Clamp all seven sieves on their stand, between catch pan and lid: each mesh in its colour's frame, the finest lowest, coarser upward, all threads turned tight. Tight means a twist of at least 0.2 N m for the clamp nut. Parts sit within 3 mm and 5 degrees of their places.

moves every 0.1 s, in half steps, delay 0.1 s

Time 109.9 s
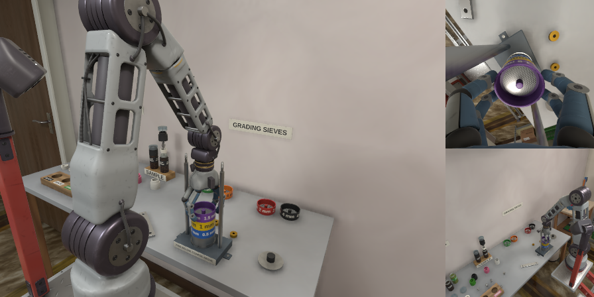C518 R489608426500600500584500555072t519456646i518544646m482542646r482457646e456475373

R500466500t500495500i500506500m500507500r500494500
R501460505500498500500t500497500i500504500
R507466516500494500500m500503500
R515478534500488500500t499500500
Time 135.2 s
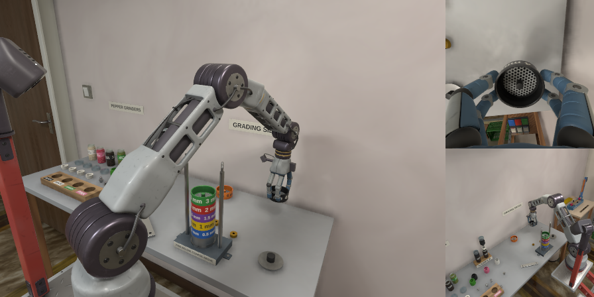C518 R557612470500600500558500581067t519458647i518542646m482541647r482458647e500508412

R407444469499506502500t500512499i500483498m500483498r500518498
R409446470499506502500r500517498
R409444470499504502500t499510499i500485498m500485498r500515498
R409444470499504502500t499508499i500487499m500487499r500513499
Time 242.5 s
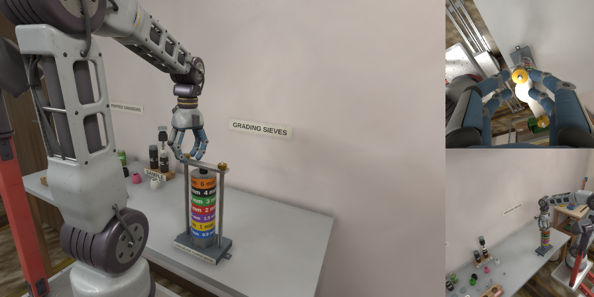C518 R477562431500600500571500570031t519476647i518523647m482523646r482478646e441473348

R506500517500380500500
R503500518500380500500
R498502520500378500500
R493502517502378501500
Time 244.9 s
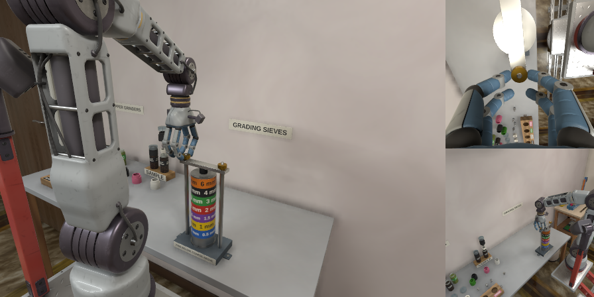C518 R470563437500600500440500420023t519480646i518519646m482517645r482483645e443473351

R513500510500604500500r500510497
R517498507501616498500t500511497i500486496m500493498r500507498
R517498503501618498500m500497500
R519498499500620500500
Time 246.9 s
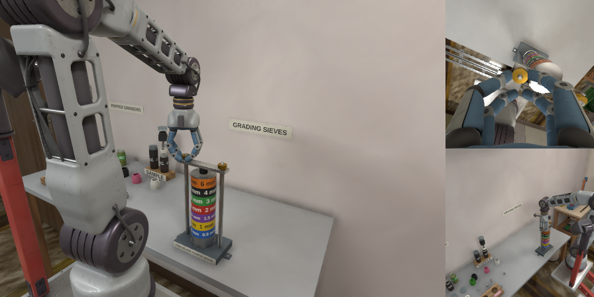C518 R473563429500600500599500485022t519482646i518520647m482511644r482490644e441473346

R482500511500618500500i499484494m500495498r500505498
R486498513500618500500t500508497i499485494m500498499r500502499
R489500515500620500500t500506498i499487496m500501501r500499501
R490500517500620500500t500504498i499490496m500503501r500496501
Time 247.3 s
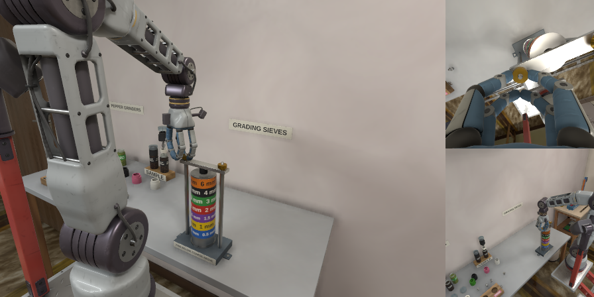C518 R470563432500600500552499415021t518483646i518520647m482507642r482493642e441473346

R494498518500610500500i499491497m500504501
R498500511500570500500t500503499i499492498m500504502r500496502
R498500503500528500500t500505498i499489496m500501500r500499500
Rt500508497i499484494m500495498r500505498
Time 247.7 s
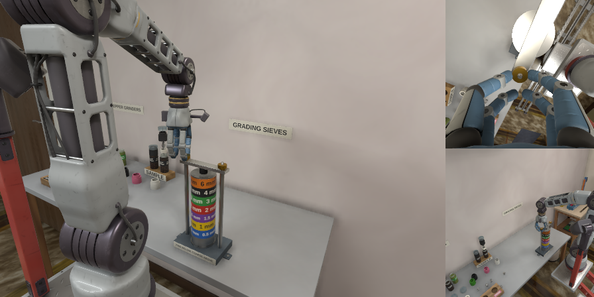C518 R470563434500600500491500400022t518482646i518520647m482511644r482489644e442473349

Rt500509496i499484494m500494497r500506497
R500500500500500500500t500510497i499483495m500494498r500506498
Ri499483494
Ri499484494
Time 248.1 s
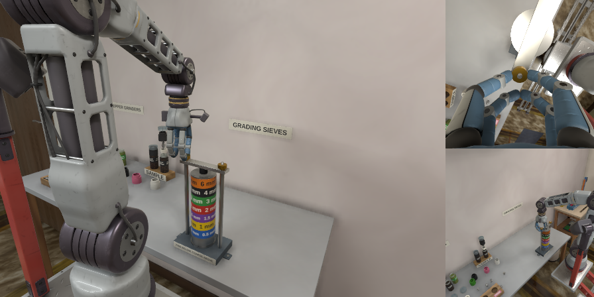C518 R470563434500600500489500401021t519482646i518519647m482507642r482493642e443473349

hold
R500500500500500500500
Ri499484494
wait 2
Ri499484494
R500500500500498500500t500505499i499492498m500499500r500501500
R497500501t500499500i500500501m500501500r500499500
R497500501500498500500i500501500
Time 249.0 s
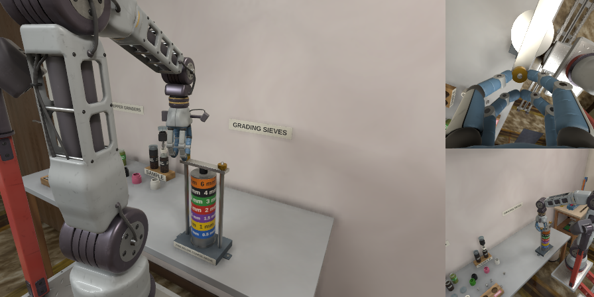C518 R470563434500600500490500400022t519482647i518519647m482507643r482493643e442473349

R500500500500496500500m500501500r500499500
R501500498500488500500t500499500i500500499m500501500r500499500
R500500496500472500500t500498500i500501499m500502500r500498500
R501500491500436500500t500496500i500504499m500504500r500496500
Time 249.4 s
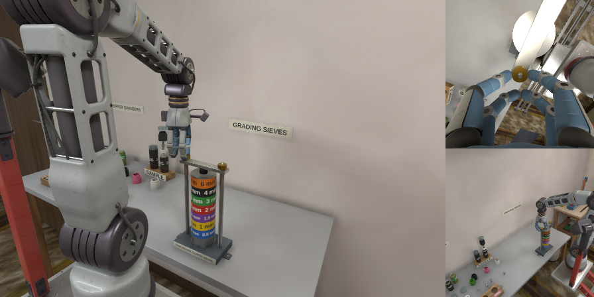C518 R469563434500600500497500400025t519480647i518521647m482508643r482492643e442473349

R504500486502400501500t500497500
R507500483502382501500t500499500
R512500484500380500500i500500501m500505502r500495502
R514500487500380500500i500499501m500508503r500492503
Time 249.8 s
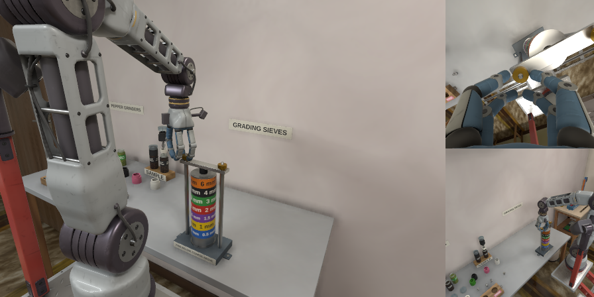C518 R470563431500600500563500423032t519477647i518525646m482512643r482488643e441473346

R515500490500378500500m500509503r500491503
R517500494500378500500i500499500m500507502r500493502
R519500499500378500500
R519500504500378500500r500497501
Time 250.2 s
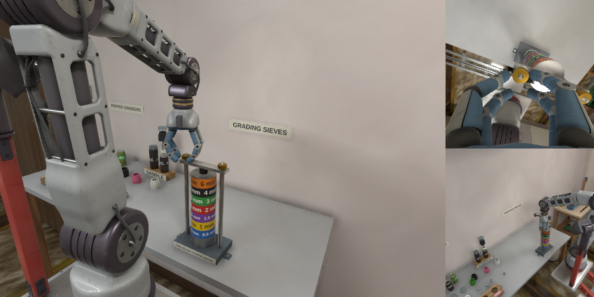C518 R474563429500600500600500500031t519477647i518524647m482521646r482479646e441473346

R517500507500378500500
R515500511500378500500m500501500r500499500
R513500514500378500500
R510502515500380500500
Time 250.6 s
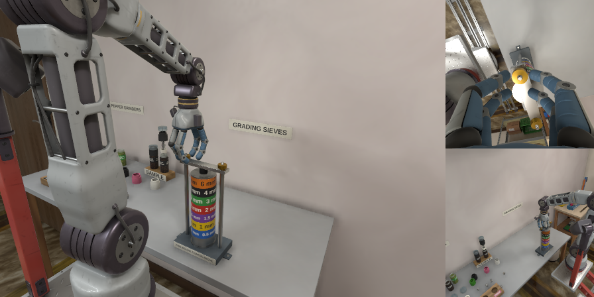C518 R477563431500600500563500578030t519477647i518524647m482522646r482477647e441473348

R506500517500380500500
R502500520500378500500
R498500520500378500500
R493502517500378500500
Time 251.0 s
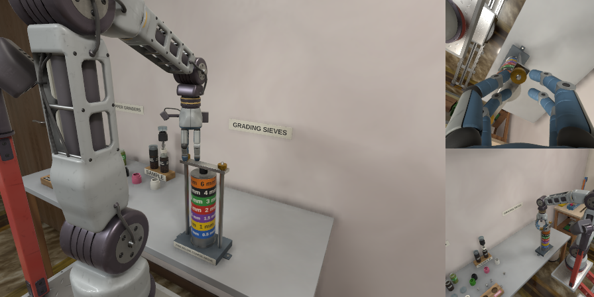C518 R478563435501600500480500598030t519477647i518524647m482523646r482477646e443473352

R489500515500378500500
R486500513500378500500
R485500510499380502500
R483500506499380502500
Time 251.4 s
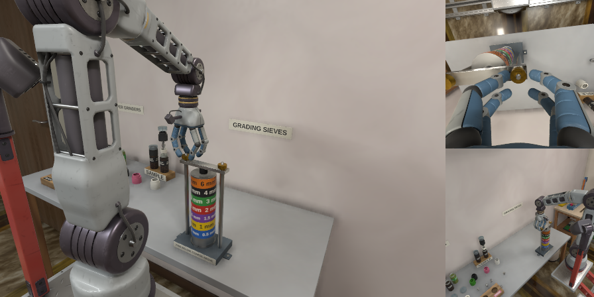C518 R476563438501600500411501546030t519477647i518524647m482523646r482477646e444473354

R480500502502378501500
R481500496502378501500
R483502493500378500500
R484500491500380500500
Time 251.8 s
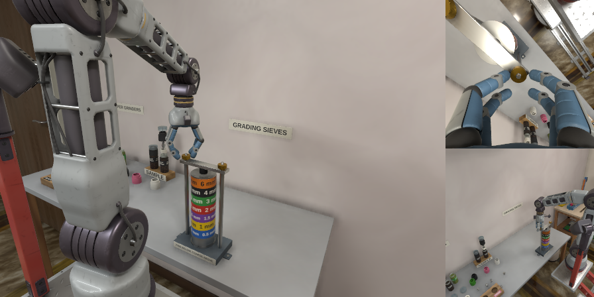C518 R472563438500600500408500461030t519477647i518524647m482523646r482477646e444473353

R486500488500388500500
R493500492500428500500
R498500496500472500500
hold
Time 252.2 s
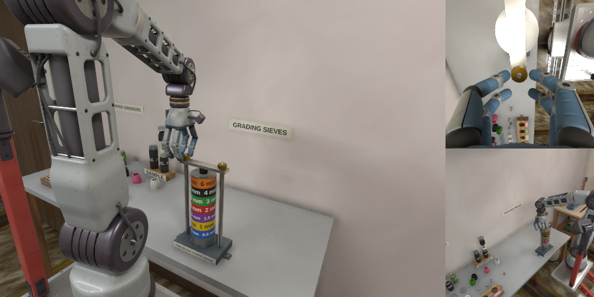C518 R470563436501600500450500413030t519477647i518524647m482523646r482477646e443473351

hold
Rt500502500i500497500m500499500r500501500
Rt500505500i500494500m500496500r500505500
R500500500500502500500t500505500
R502500501500508500500t500501500i500496500m500496500r500504500
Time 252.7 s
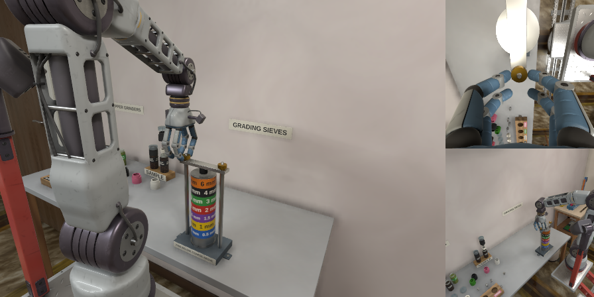C518 R470563436500600500450500413024t519480647i518520647m482521646r482480646e443473350

R502500504500526500500t500504499i500495498m500496499r500503499
R503500506500548500500t500508497i500489496m500492497r500508497
R508500509500578500500t500511496i500485494m500488495r500512495
R513500510500604500500
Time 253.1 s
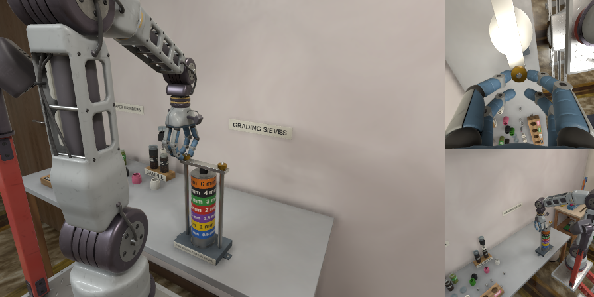C518 R471563437500600500430500428021t519481647i518518647m482514645r482486645e443473351

R517500507500616500500t500512496i500484495m500493498r500507498
R519500504500620500500i500485495
R519500499500620500500i500486495m500498500r500502500
R516500496500620500500t500510497i500488496m500501501r500500501
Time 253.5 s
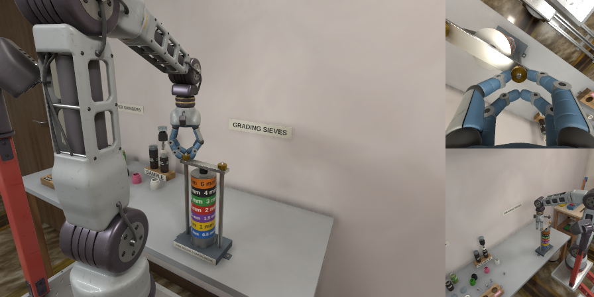C518 R474563439500600500400500504020t518481647i518518647m482507642r482493642e444473354

R514500492500618500500t500508497i500491497m500503501r500497501
R513500489499618502500t500507498i500494498m500505502r500495502
R511500485499620502500t500506498i500496499m500506502r500494502
R507500483498620499500i500497499m500505502r500495502
